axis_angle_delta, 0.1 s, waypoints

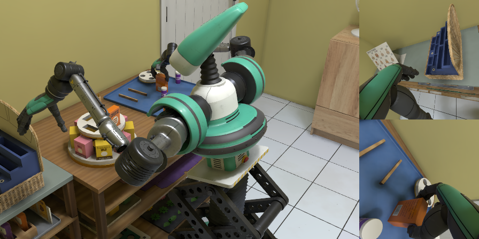R 638 -410 847, 1 -34 -94, 100 2 0, 58, tips 15 11 124, 24 84 125, 7 85 125, -10 40 64, -21 40 58. L 359 490 1087, -1 0 -100, -81 -59 1, 96, tips 15 12 123, 21 -106 124, 4 -106 125, -13 -107 122, -28 -104 102. Base. Camera -585 1079 1753, 51 -69 -52, -80 -60 2

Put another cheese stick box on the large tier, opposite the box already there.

right position: 0.1 0.6 2.6; gripper: 4.3; thumb: 0.0 1.2 -0.1; index: -0.1 -1.0 -0.1; middle: 0.0 -0.8 -0.1; ring: 0.0 0.0 -0.3; little: 0.1 0.1 -0.3
left position: 0.0 0.0 0.0; rotation: 0.60 -0.75 -0.28 0.4
base: 0.0 0.0 0.0
